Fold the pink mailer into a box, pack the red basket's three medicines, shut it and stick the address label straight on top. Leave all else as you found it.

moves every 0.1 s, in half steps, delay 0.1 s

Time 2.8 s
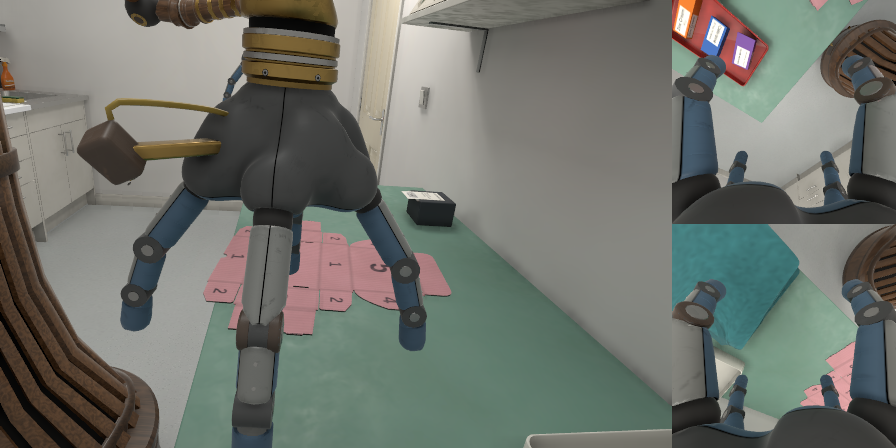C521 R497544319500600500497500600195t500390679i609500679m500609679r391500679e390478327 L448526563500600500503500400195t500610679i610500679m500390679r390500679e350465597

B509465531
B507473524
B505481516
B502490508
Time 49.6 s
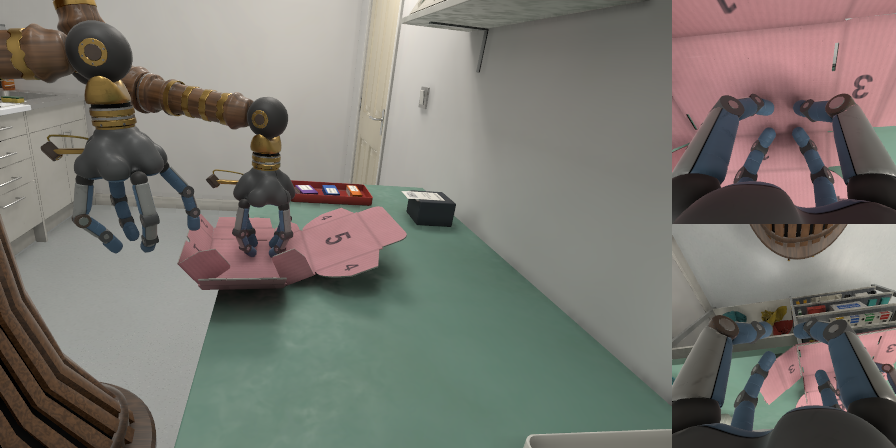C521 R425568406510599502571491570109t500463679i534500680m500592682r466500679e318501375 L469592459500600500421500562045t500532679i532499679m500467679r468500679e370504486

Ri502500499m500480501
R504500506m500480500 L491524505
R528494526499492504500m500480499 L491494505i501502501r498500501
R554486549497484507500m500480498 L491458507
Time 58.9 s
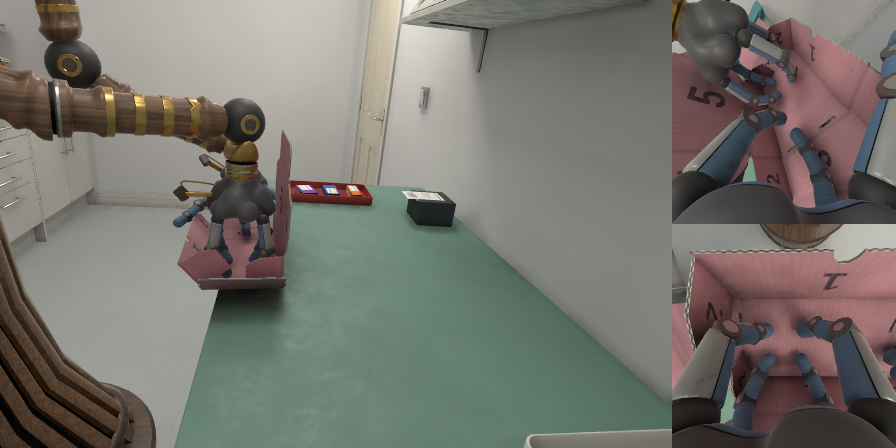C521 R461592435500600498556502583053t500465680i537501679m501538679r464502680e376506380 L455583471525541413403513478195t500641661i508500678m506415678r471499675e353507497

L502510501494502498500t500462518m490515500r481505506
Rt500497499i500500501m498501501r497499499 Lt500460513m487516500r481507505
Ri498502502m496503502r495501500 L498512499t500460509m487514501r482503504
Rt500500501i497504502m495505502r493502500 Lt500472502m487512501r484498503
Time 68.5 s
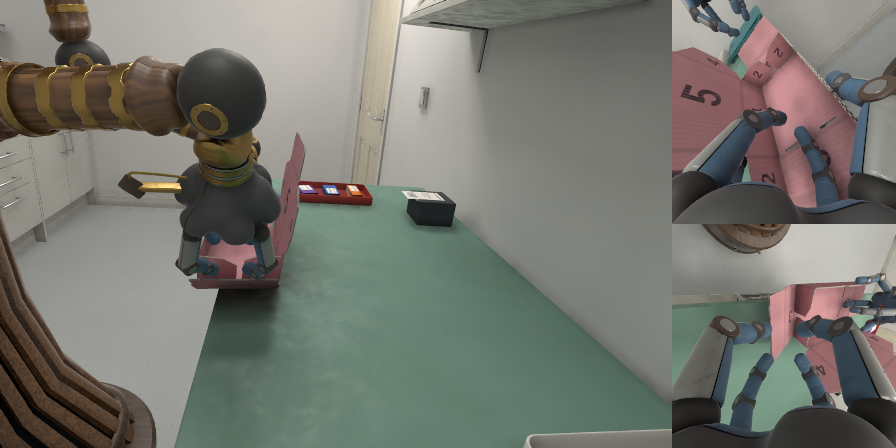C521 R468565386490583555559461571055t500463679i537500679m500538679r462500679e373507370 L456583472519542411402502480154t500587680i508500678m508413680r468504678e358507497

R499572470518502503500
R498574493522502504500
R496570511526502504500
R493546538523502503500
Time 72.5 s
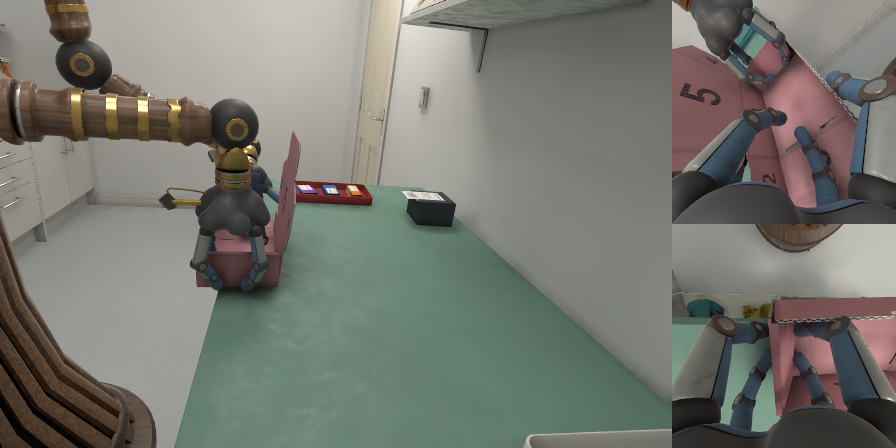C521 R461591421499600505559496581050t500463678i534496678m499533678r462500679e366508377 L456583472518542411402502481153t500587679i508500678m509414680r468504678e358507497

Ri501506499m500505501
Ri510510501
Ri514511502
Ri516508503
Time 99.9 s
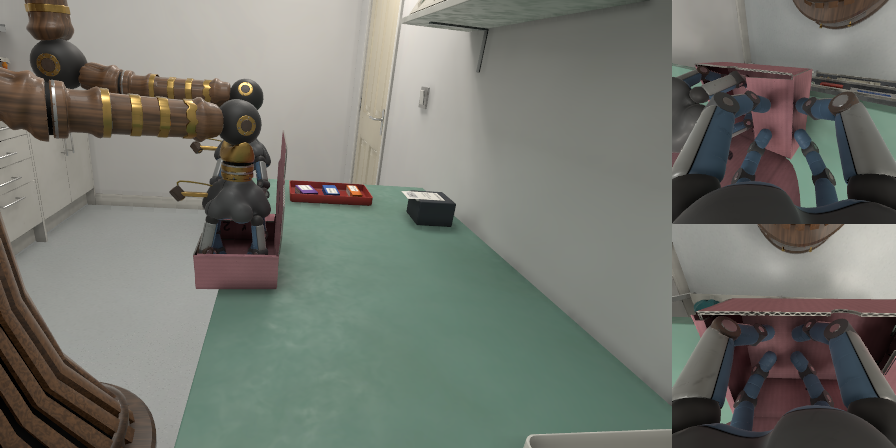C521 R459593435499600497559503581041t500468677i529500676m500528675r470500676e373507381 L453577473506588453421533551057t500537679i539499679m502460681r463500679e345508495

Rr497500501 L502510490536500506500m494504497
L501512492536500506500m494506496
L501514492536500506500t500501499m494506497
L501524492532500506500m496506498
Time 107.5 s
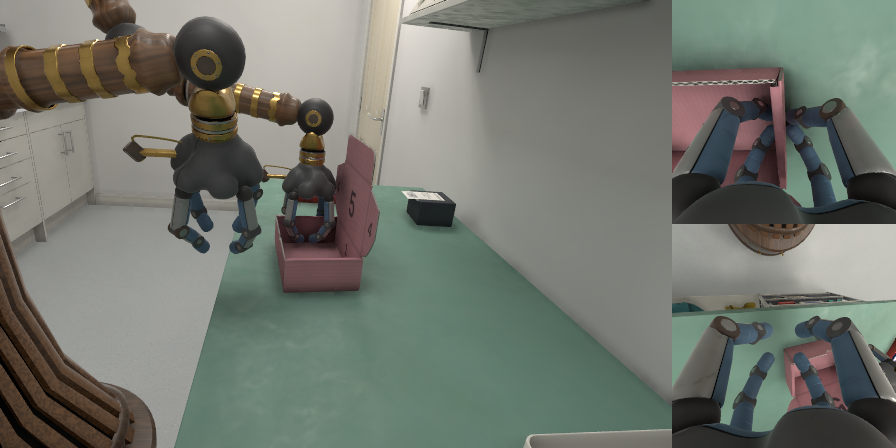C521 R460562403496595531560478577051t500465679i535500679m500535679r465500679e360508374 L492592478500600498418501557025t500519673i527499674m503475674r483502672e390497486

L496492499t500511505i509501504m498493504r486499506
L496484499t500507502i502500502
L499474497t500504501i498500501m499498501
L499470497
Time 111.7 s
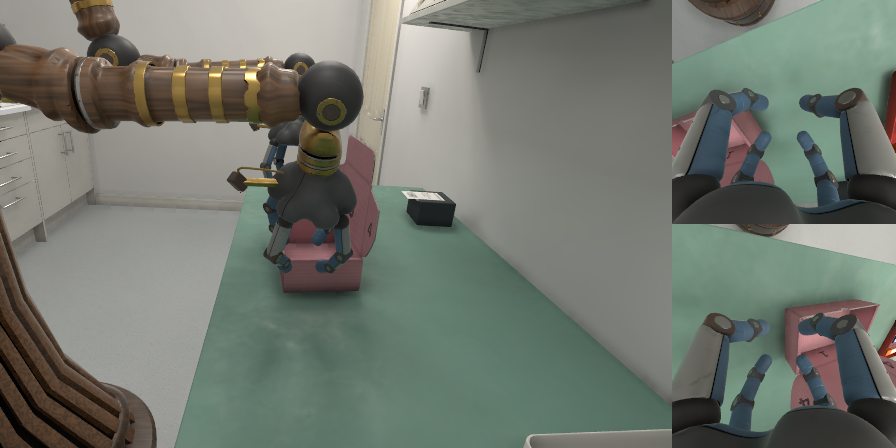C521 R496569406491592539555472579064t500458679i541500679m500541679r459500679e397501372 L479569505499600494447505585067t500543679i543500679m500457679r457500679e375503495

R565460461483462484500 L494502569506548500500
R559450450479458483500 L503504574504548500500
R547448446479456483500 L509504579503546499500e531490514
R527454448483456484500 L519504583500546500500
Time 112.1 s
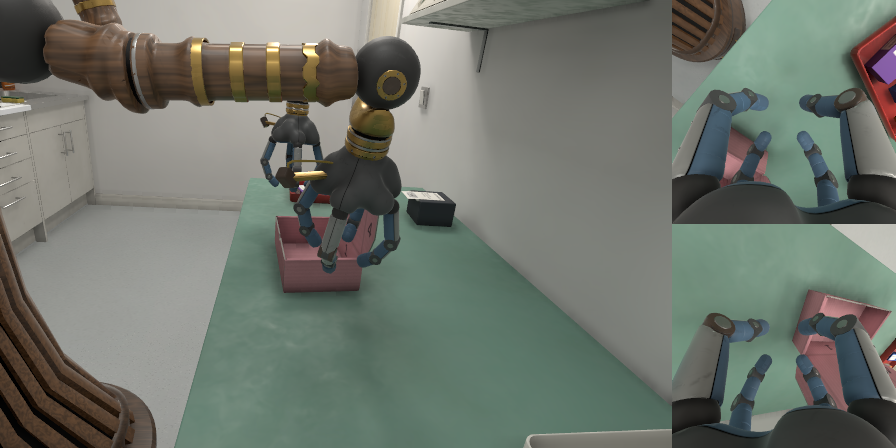C521 R511561398491596527530476593064t500458679i541500679m500541679r459500679e413493370 L478570521498600499483501599067t500543679i543500679m500457679r457500679e377502498

R503464454486454486500 L530504583500548500500
R480474458487452489500 L536504588501546498500
R465480463488454491500 L540504589501544498500
R472488478494472493500 L546504591503544499500
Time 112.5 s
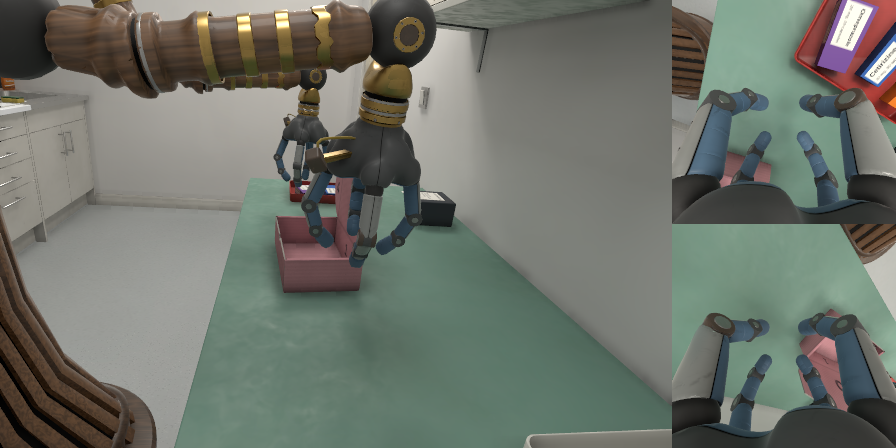C521 R513553386494599513492486599064t500458679i541500679m500541679r458500679e413493366 L485572540497600499519501598067t500543679i543500679m500457679r457500679e387498505

L548504590503542499500
L551504589501540498500
L549504582501536496500
L530500549501522496500
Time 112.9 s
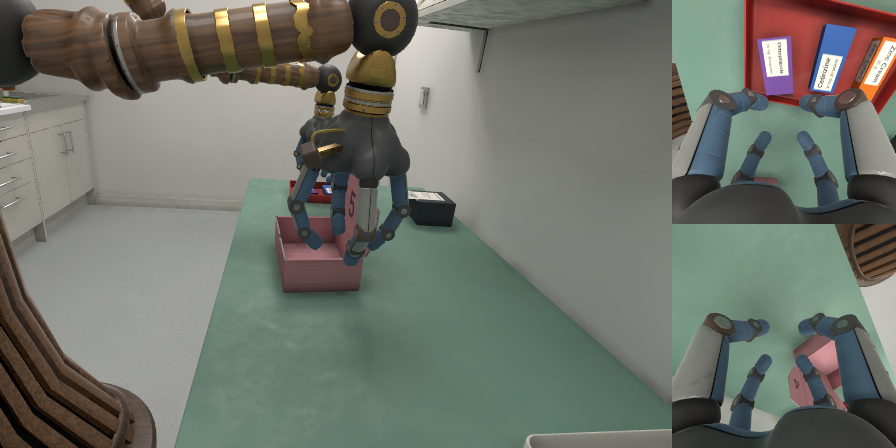C521 R510552384496599510479489597064t500458679i541500679m500541679r458500679e409495365 L495574560497600500550502586067t500543679i543500679m500457679r457500679e403487517

hold
hold
R495496496500500500500
L497498497
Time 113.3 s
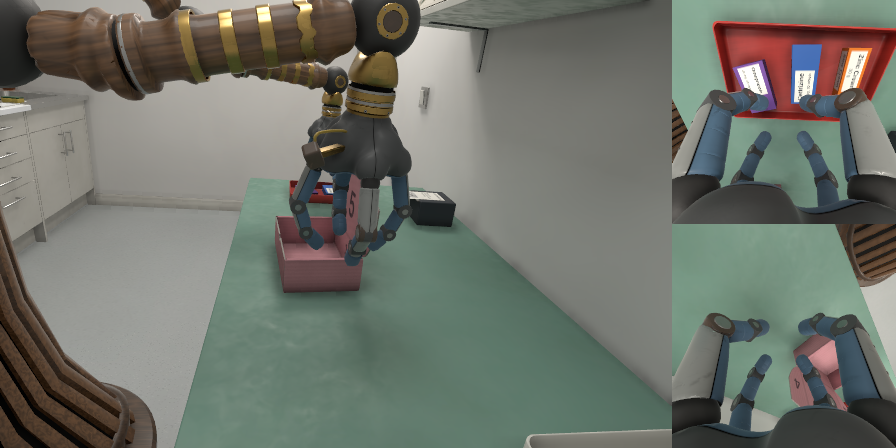C521 R510552384496599510480489597064t500458679i541500679m500541679r458500679e409495365 L499574567498600500558501581067t500543679i543500679m500457679r457500679e408482522

R500500500
B502501500
B509504500
B518509499
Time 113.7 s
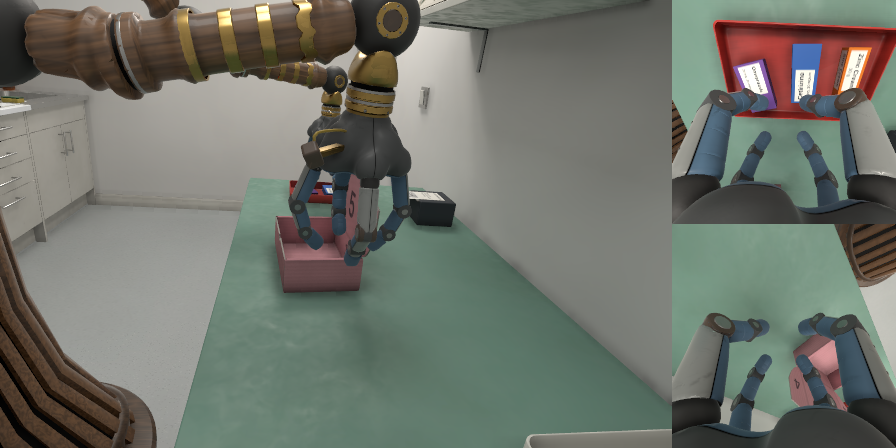C521 R510552384495599510480489597064t500458679i541500679m500541679r458500679e410495365 L500574567499600501558500581067t500543679i543500679m500457679r457500679e408482522

B527513499
B532516499
B535517499
B534517499
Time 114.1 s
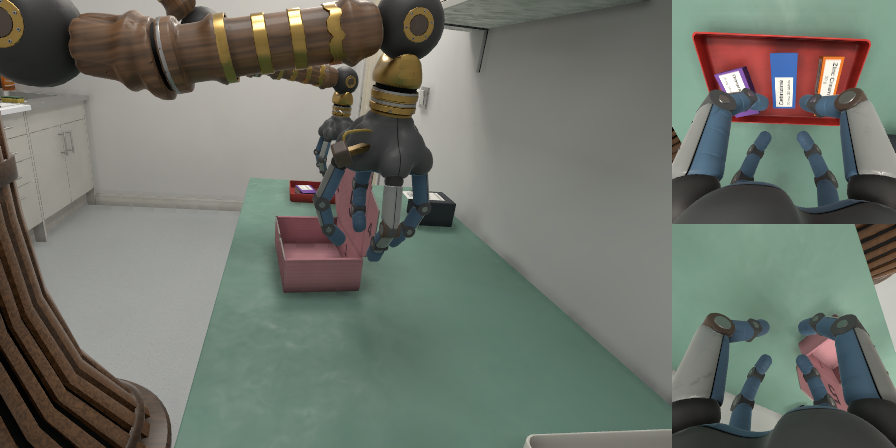C521 R520552390496599510480489597064t500458679i541500679m500541679r458500679e420495371 L510574573499600501558500581067t500543679i543500679m500457679r457500679e419481528

B531515500
B525512500
B516508499
B507503499
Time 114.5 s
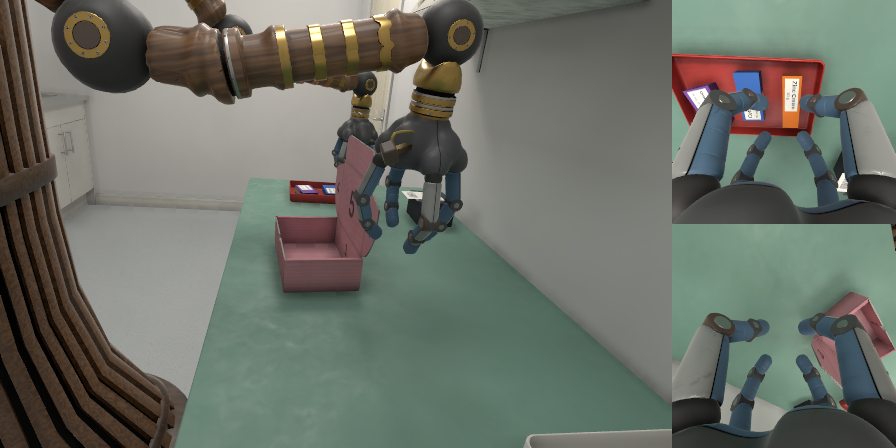C521 R533552399495599510480490597064t500458679i541500679m500541679r458500679e432495380 L524575582498600500559501581067t500543679i543500679m500457679r457500679e431482536

hold
hold
hold
hold
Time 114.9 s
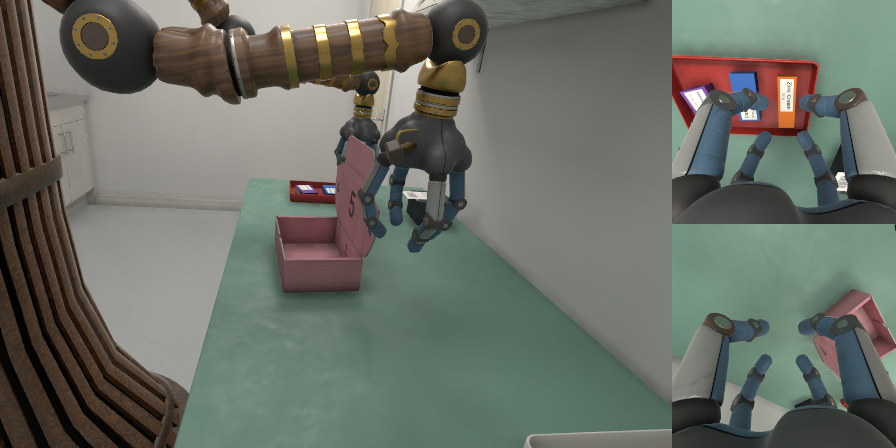C521 R534552399496599510480489597064t500458679i541500679m500541679r458500679e433495381 L525574582499600501559500581067t500543679i543500679m500457679r457500679e432483537

hold
hold
hold
hold
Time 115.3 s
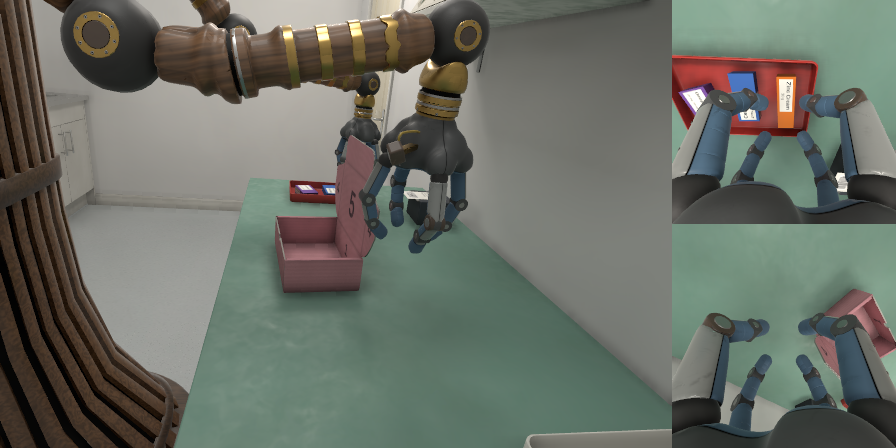C521 R535552399495599510480489597064t500458679i541500679m500541679r458500679e434495381 L525574582498600501559500581067t500543679i543500679m500457679r457500679e433482538

hold
L495516502
L493538506499500497500
L494544504
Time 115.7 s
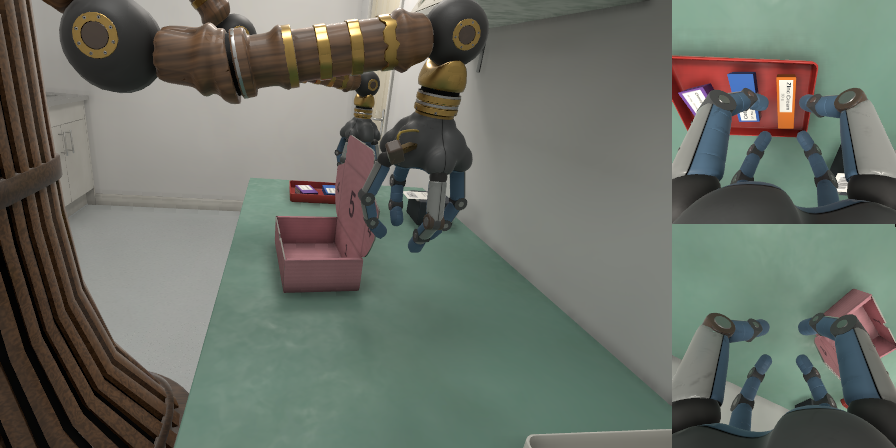C521 R534552399496599510480489597064t500458679i541500679m500541679r458500679e434495381 L525576582499600501559500581067t500543679i543500679m500457679r457500679e433482538

L497540503
L498536499501500498500
L496534499
L496526499
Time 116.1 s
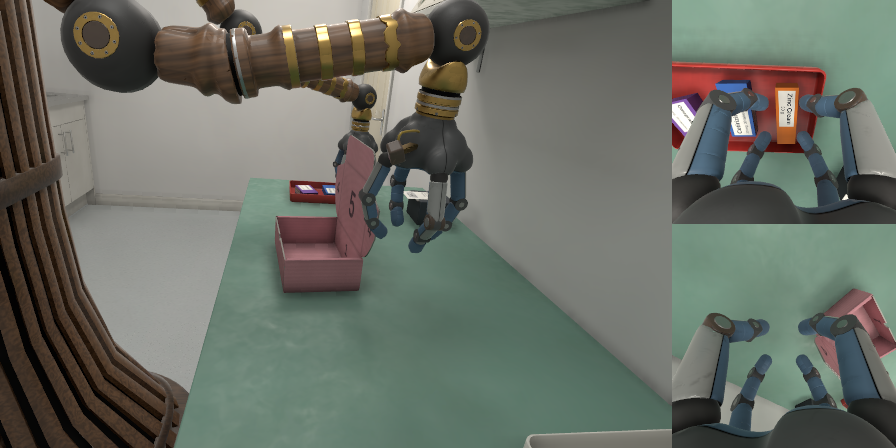C521 R535552399495599510480489597064t500458679i541500679m500541679r458500679e434495381 L525586583499600500559501581067t500543679i543500679m500457679r457500679e436479540

L496518499
L497508497
L496498499
L494498498
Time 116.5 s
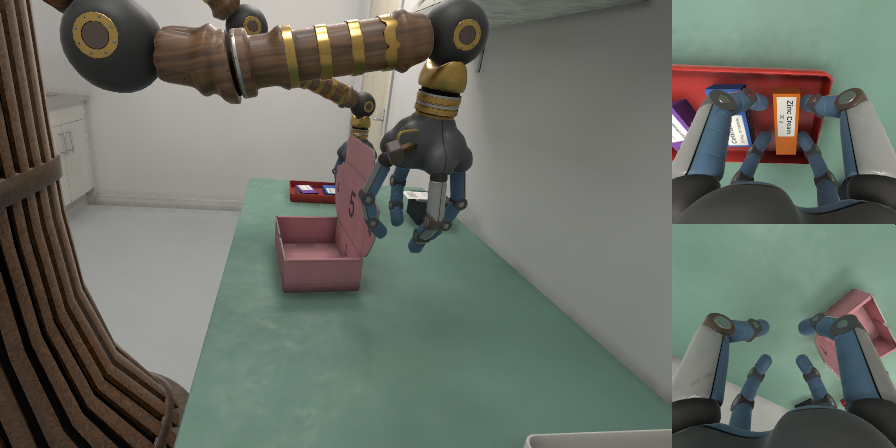C521 R534552399495599510480489597064t500458679i541500679m500541679r458500679e434495381 L525591583500600500559500581067t500543679i543500679m500457679r457500678e439475542

Lr499500501
Lt500499500i499500500
Lt500496500i495500500m500504500r504500500
Lr505500500
Lt500496500i495500500m500504500r505500500
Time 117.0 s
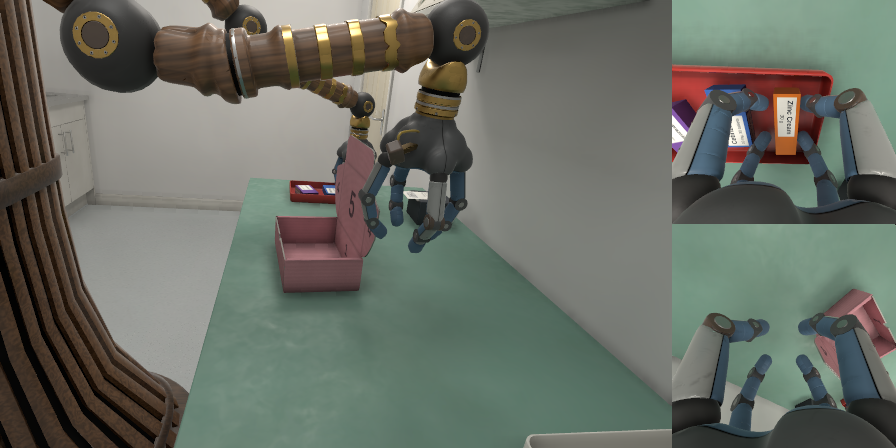C521 R535552399495599510480489597064t500458679i541500679m500541679r458500679e434495381 L525591583500600500559500581065t500542679i542500679m500457679r458500679e439476542

Lt500496500i495500500m500504500r505500500
Lt500496500i495500500m500504500r505500500
Lt500496500i495500500m500504500r505500500
Lt500501500i499500500m500505500r502500500
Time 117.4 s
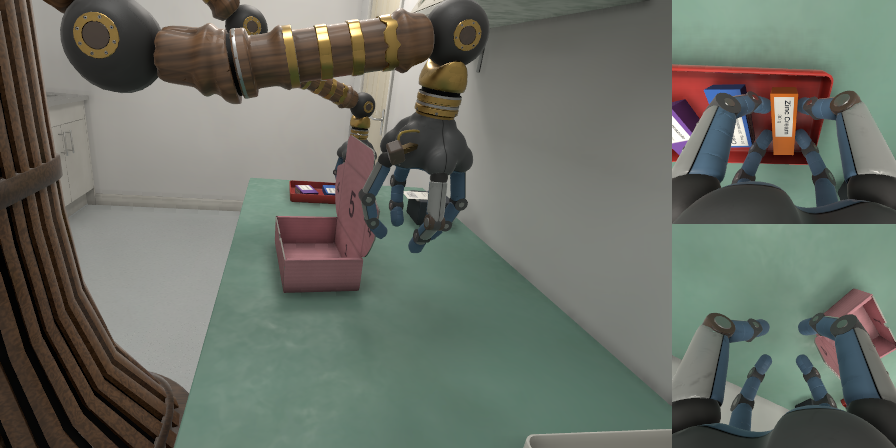C521 R535552399495599510480489597064t500458679i541500679m500541679r458500679e434495381 L525591583500600500559500581055t500537679i536500679m500462679r464500679e439476542

Lt500498499i496500498m500504499r504500498
Lt500495498i491501496m500507497r508500496
Lt500491497i488501495m500510496r512499495
L496476499t500492497m499509496
L496450499r510499496
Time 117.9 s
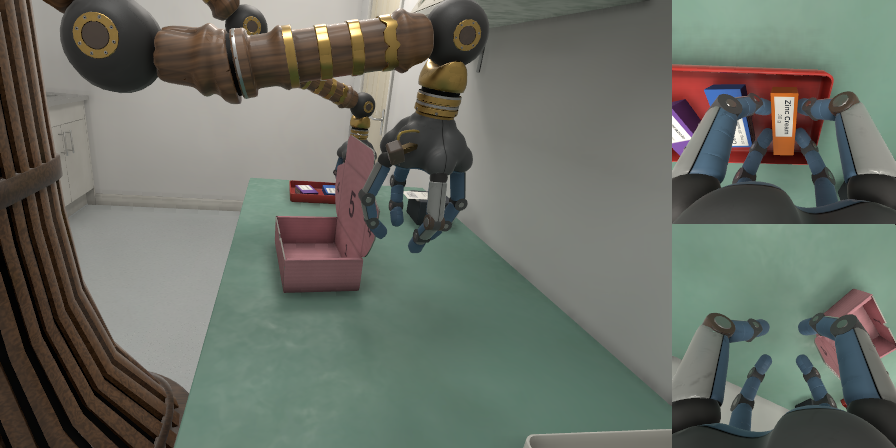C521 R535552399495599510480489597064t500458679i541500679m500541679r458500679e434495381 L525591583500600500559500581050t500535678i534499678m501465678r466501678e439476542

L495446496500496500500i490502496
L494454493500492500500i490503496r509498496
L487464484500484500500m498508496
L477472471500474500500
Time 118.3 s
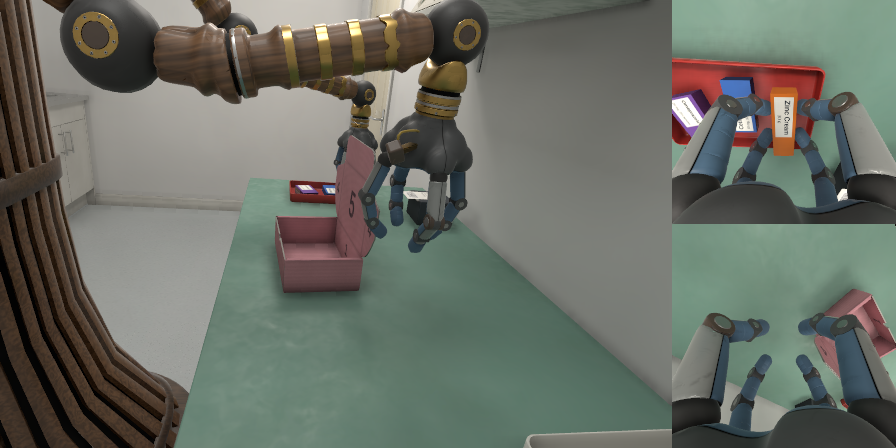C521 R534552399495599510480489597064t500458679i541500679m500541679r458500679e434495381 L524581583500600500556499583049t500534678i533499678m501466678r467501678e433482539

L459478451499468502500
L446480436499466502500
L438482424500468500500i490504496m497508497r508497497
L434484416500470500500
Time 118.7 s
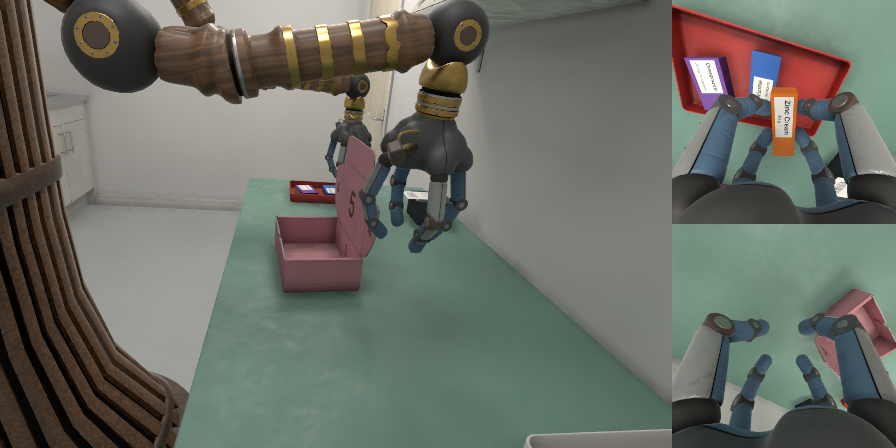C521 R535552399495599510480489597064t500458679i541500679m500541679r458500679e434495381 L517576573500600501536499593049t500535678i533499678m501466677r467501678e421492530

L435486414497472501500
L436488412497474501500
L439492411499474502500
L439494409499474504500
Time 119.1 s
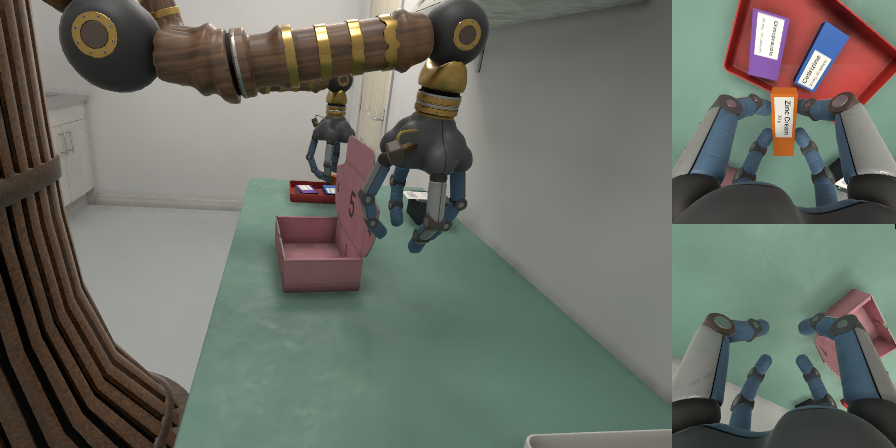C521 R534552399495599510480489597064t500458679i541500679m500541679r458500679e434495381 L503572554501600501515499599049t500535678i533499678m501466677r467501678e403502519

L443492406497474503500
L445492405497474501500i490505496m496508497r508496497
L449494402499474502500
L456494401499472502500
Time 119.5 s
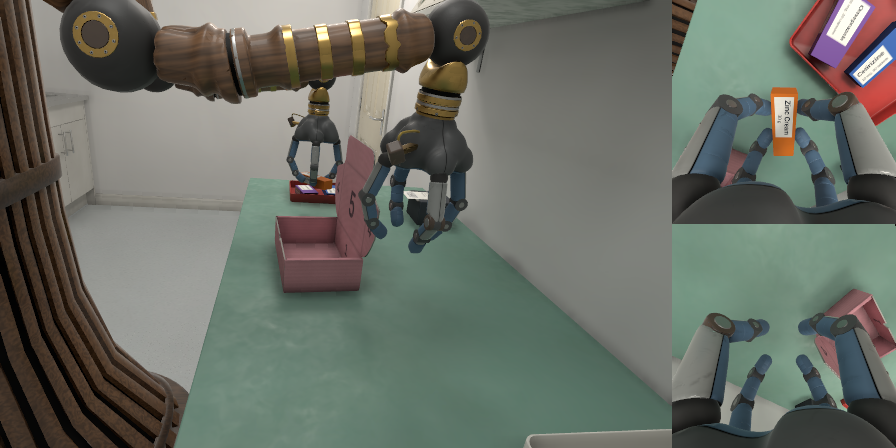C521 R535552399495599510480489597064t500458679i541500679m500541679r458500679e434495381 L490570534501600501494499600049t500535678i533499678m501466677r467501678e387506512

L467496403497468501500
L478496409497468501500
L489498414498466499500
L500498418498464499500i491506496m495508497r508496497
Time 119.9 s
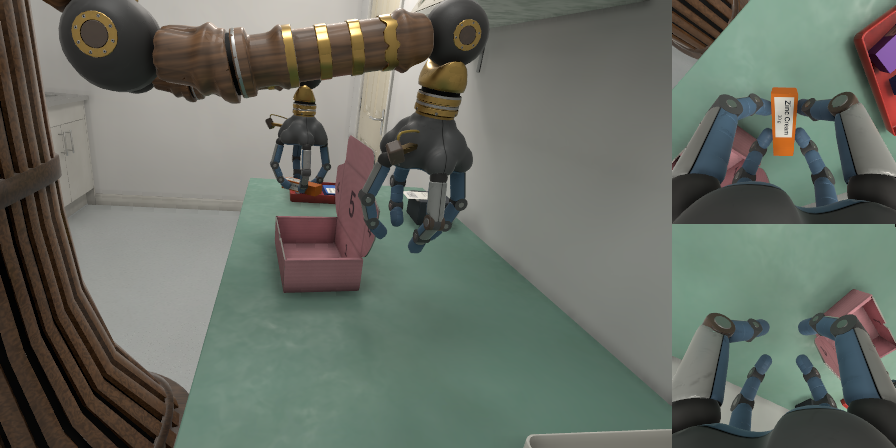C521 R534552399495599510480489597064t500458679i541500679m500541679r458500679e434495381 L483569512500600501471499596049t500535678i533499678m501466677r467501678e379507509

L503498422499464502500
L505496422499466502500
L508496419498466499500
L509498418498464499500
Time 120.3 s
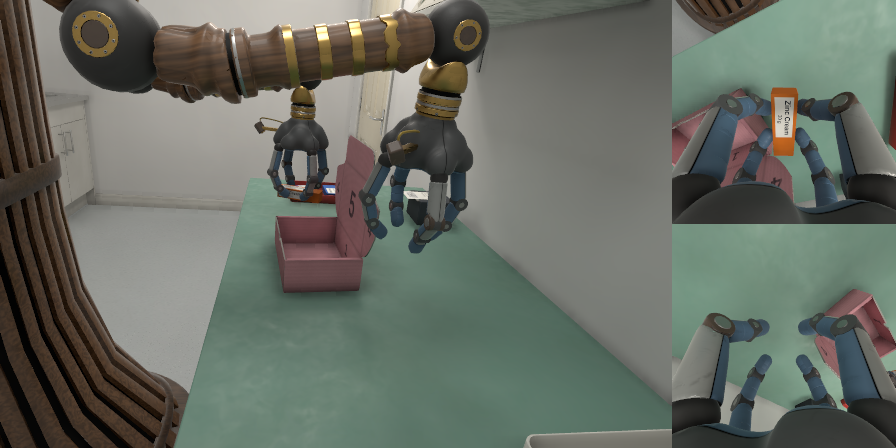C521 R535552399495599510480489597064t500458679i541500679m500541679r458500679e434495381 L484569494500600501446499584049t500535678i533499678m500466677r467501678e381507507

L512498416498468499500
L517496414498476499500
L518500410498482499500
L523500410498484499500
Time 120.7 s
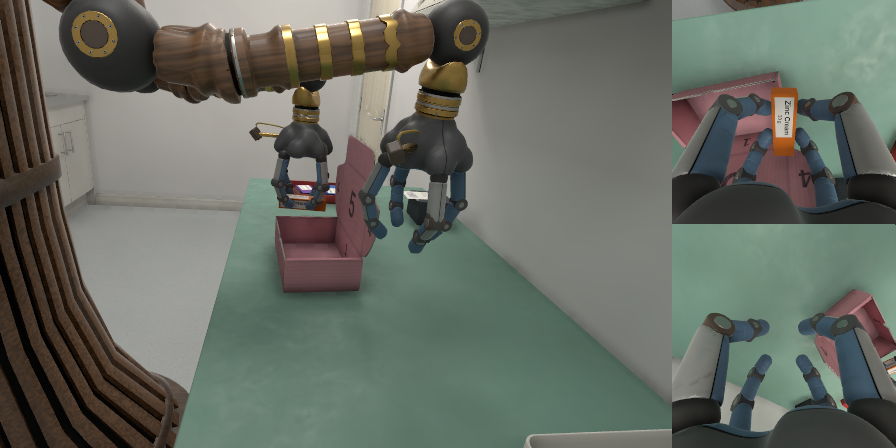C521 R535552399495599510480489597064t500458679i541500679m500541679r458500679e434495381 L487569475500600501427499568049t500535678i533499678m500466678r467501678e387506504

L526500407498486499500
L529500404498488499500
L530502402498488499500t500493497i491507496m495508497r508495497
L530502402498488499500
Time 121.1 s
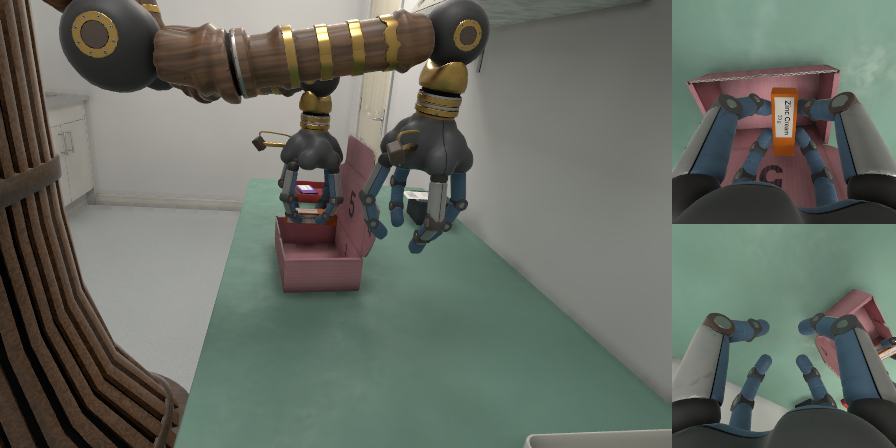C521 R535552399495599510480489597064t500458679i541500679m500541679r458500679e434495381 L494570454500600501420499560049t500535678i533499678m500466678r467501678e400503498

L522500433498492499500
L508496475
hold
hold
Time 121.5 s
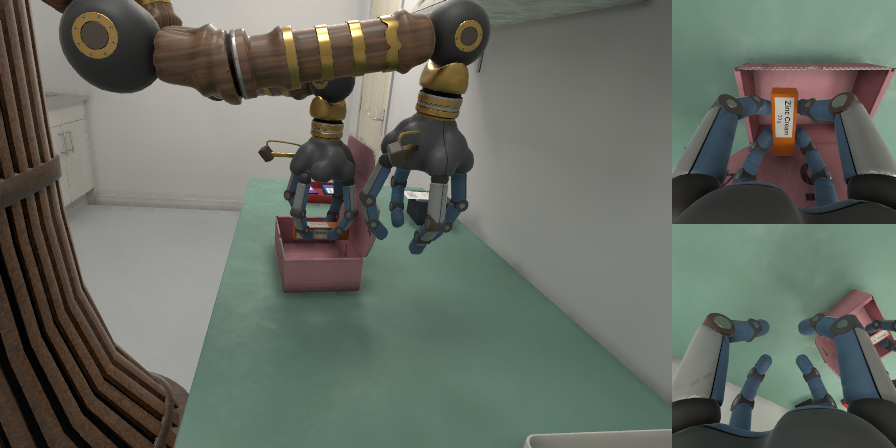C521 R535552398495599510480489597064t500458679i541500679m500541679r458500679e434495381 L499570439499600501416499554049t500534678i533500678m500466678r467501678e409498492

hold
hold
L499500502
Lm494508497r508494497
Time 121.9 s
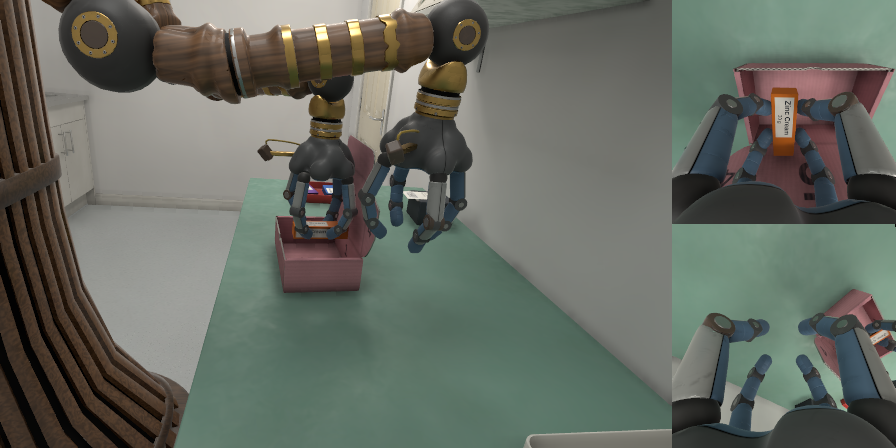C521 R534552399495599510480489597064t500458679i541500679m500541679r458500679e434495381 L499570439500600500416500554049t500534678i533500678m500466678r467501678e409499492

L499498504
hold
hold
hold
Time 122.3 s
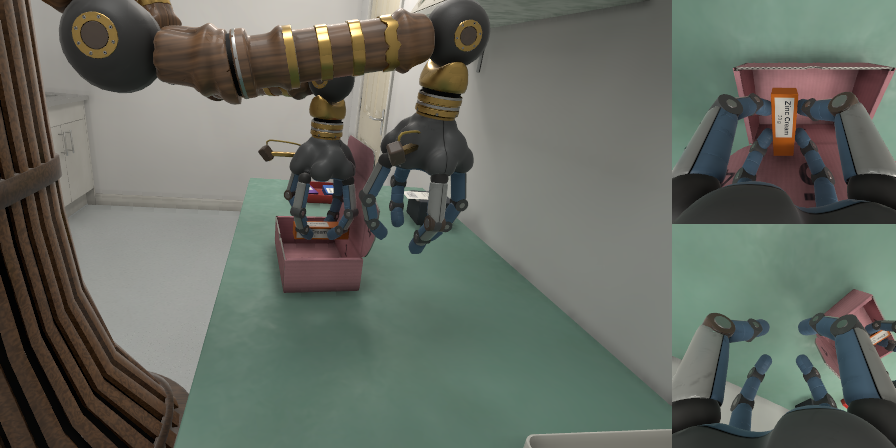C521 R535552399495599510480489597064t500458679i541500679m500541679r458500679e434495381 L499570439500600500416500555049t500534678i533500678m500466678r467500678e409499492

L499530502
L500564500
L497576501
L497570501
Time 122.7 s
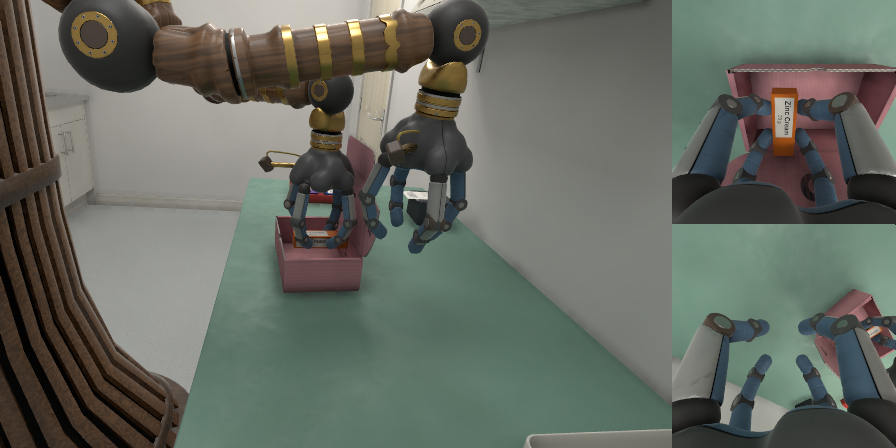C521 R534552399495599510480489597064t500458679i541500679m500541679r458500679e434495381 L499578439499600500416499555049t500534678i533499678m500466678r467500678e410498492

L497552501
L497532501
L497514503
hold
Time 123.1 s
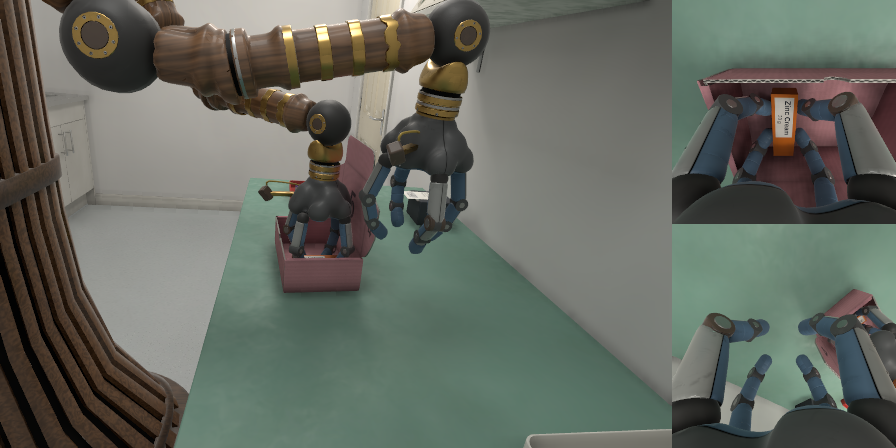C521 R535552399495599510480489597064t500458679i541500679m500541679r458500679e434495381 L499590439499600500416499555049t500534678i533500678m500466678r467500678e411497491

hold
L497498501
Lt500495498i493504498m496506498r506496498
L497496501t500498499i498502499m498502499r502499499
L497490501t500501500i501500500m500499500r499500500
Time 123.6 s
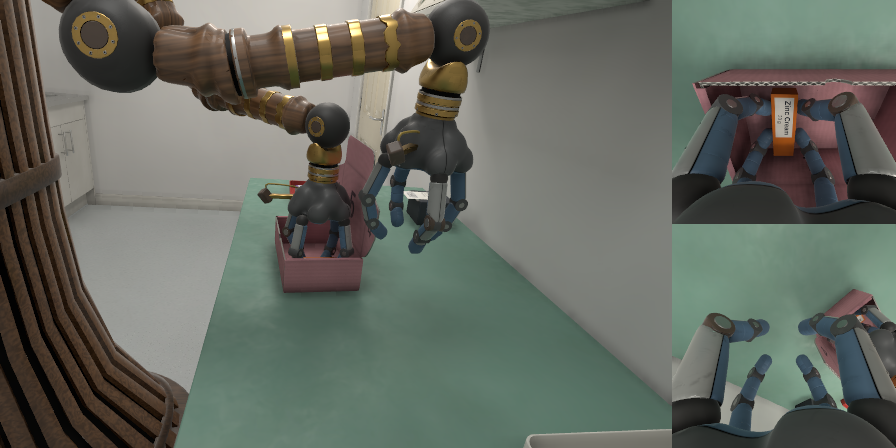C521 R535552399495599510480489597064t500458679i541500679m500541679r458500679e434495381 L499591439500600500416500555049t500534678i533499678m500465678r467500678e411498491

L497474501t500502500m500499500
L497456503t500502500i502501500m500498500r498499500
L497432501t500502500i502501500m499497500r497499500
L499416504t500506500i507501500m499494500r492499500
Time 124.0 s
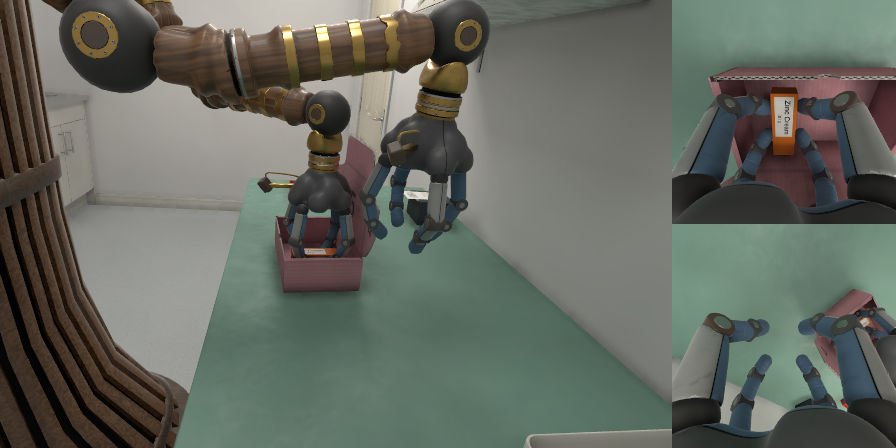C521 R535552399495599510480489597064t500458679i541500679m500541679r458500679e434495381 L499584439500600500416500555054t500537678i535499678m501464678r465501678e410498492

L495432513500502500500t500509500i510501500m499491500r490499500
L490460526502506501500t500507500m500494500r492499500
L480478555502510501500m500496501
L472486581500512500500
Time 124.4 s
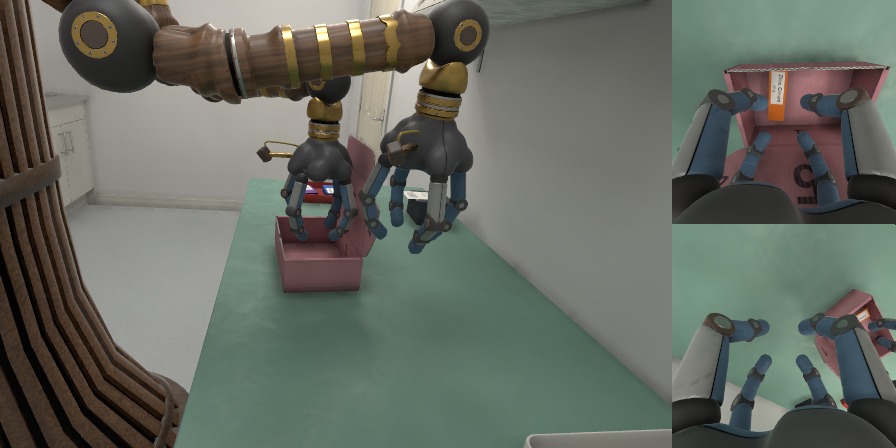C521 R535552399495599510480489597064t500458679i541500679m500541679r458500679e434495381 L498571443500600500418500557070t500545678i544500678m500456678r456500678e407500494

L465494598499510502500
L465496604499508502500
L467496605502510501500
L468498603502512501500
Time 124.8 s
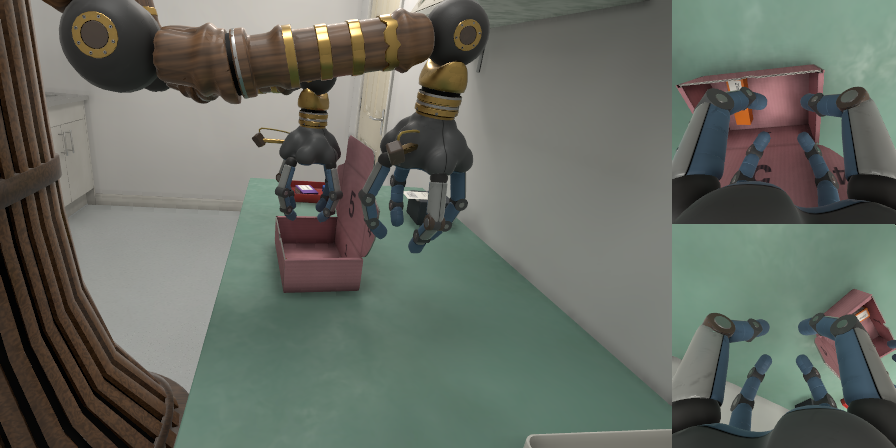C521 R534552399495599510480489597064t500458679i541500679m500541679r458500679e434495381 L491569465500600499423501564071t500546678i545500678m500455679r455500678e394504502

L473500601502518501500
L477500601502524501500
L482500598502530501500
L486502595502534501500
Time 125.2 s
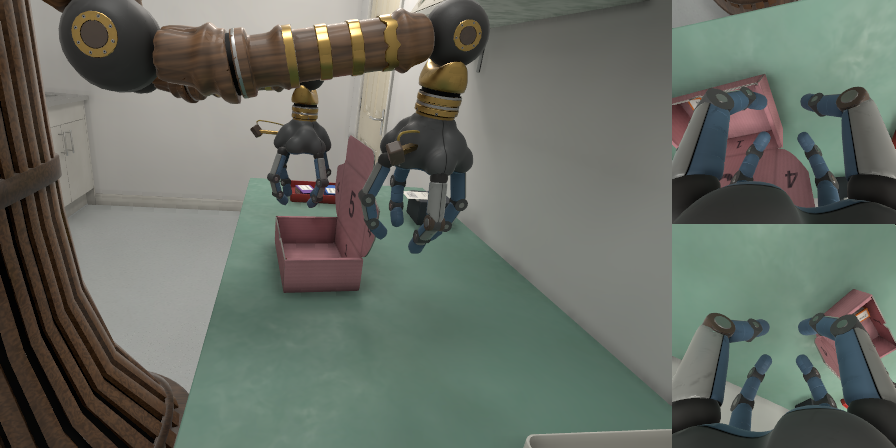C521 R535552399495599510480489597064t500458679i541500679m500541679r458500679e434495381 L485569487500600500434500575071t500546678i545500678m500455679r455500678e384507506

L488502594502536501500
L490502595500536500500
L493500594501536498500
L493500594503536499500
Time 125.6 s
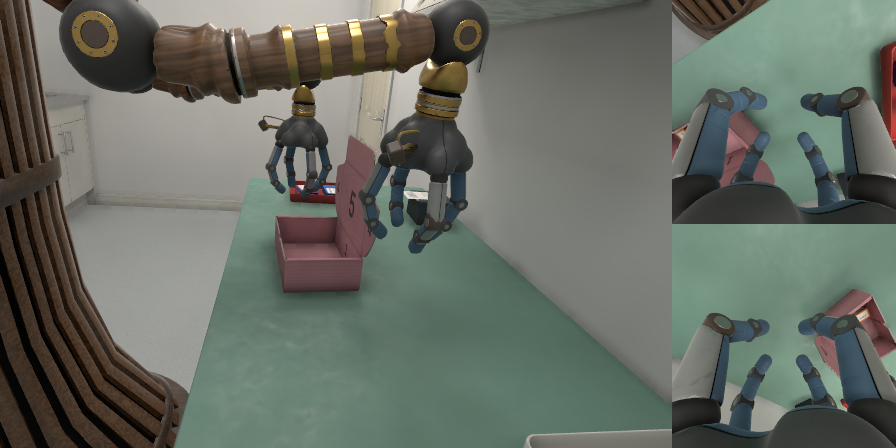C521 R535552399495599510480489597064t500458679i541500679m500541679r458500679e434495381 L483569508500600499458501591071t500546678i545500678m500455679r455500678e379507509

L492502596502536501500
L496504597502536501500
L498504596502536501500
L501502595501536498500
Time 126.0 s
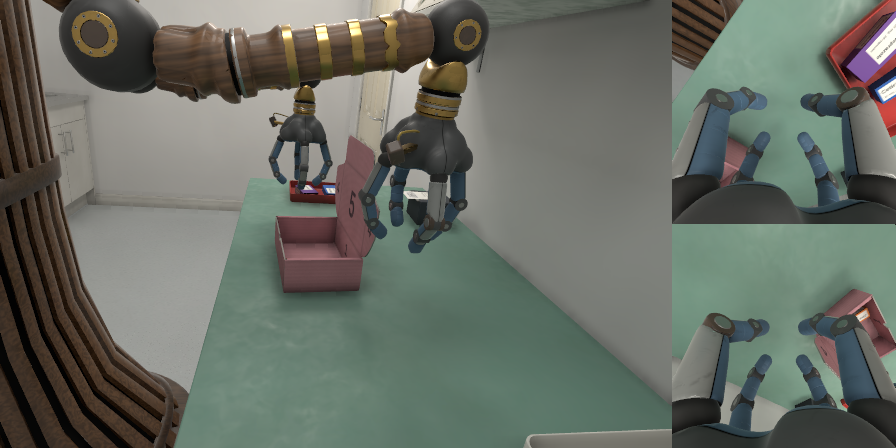C521 R535552399495599510480489597064t500458679i541500679m500541679r458500679e434495381 L482570530500600500485500599071t500546678i545500678m500455679r455500678e379507511

L502504598501534498500
L502504598502534501500
L507504597502536501500
L508504598503536499500
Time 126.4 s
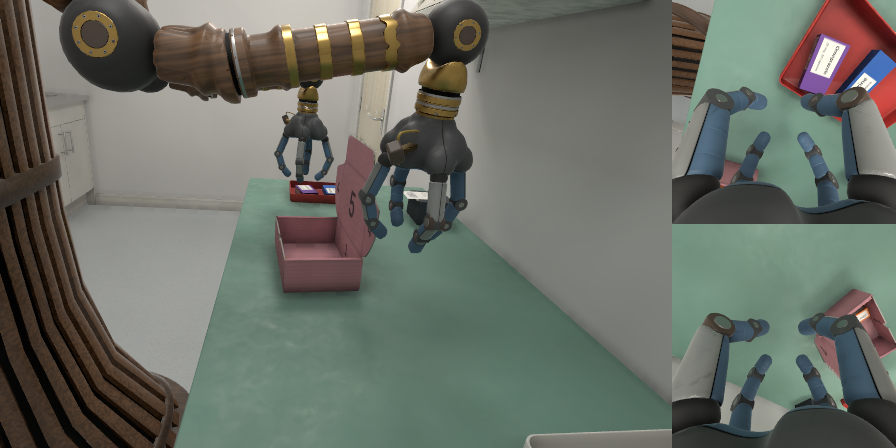C521 R535552399495599510480489597064t500458679i541500679m500541679r458500679e434495381 L483571552499600499513501599071t500546678i545500678m500455679r455500678e385506514

L508504598501536498500
L509504592501534498500
L504502555503520499500
L500500517
